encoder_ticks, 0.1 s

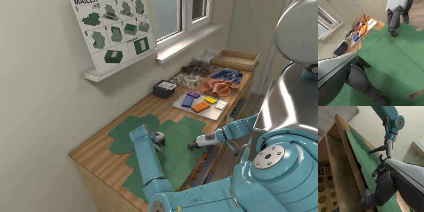R joints 10 31 -61 130 -22 -64 37, 339 -52 6, 32 0 -95, 80 54 27, 26, tips 17 18 107, 16 75 108, 6 43 74. L joints 44 17 -43 82 61 -72 -44, 492 45 14, 1 -1 -100, -17 99 -1, 66, tips 15 9 124, 15 -99 126, 6 -44 74. Torso joints 304. Base. Camera 130 499 686, 49 -65 -58, -82 -57 -6
2159,2403,1351,3523,1800,1314,2472,26,17,18,107,16,75,108,6,43,74,2553,2243,1558,2987,2746,1228,1545,66,15,9,124,15,-99,126,6,-44,74,304,0,0,2048

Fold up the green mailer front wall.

2206,2391,1368,3542,1909,1241,2456,26,17,18,107,16,76,108,6,43,74,2546,2239,1554,2962,2745,1241,1527,62,14,4,125,15,-105,123,6,-44,74,304,0,0,2048
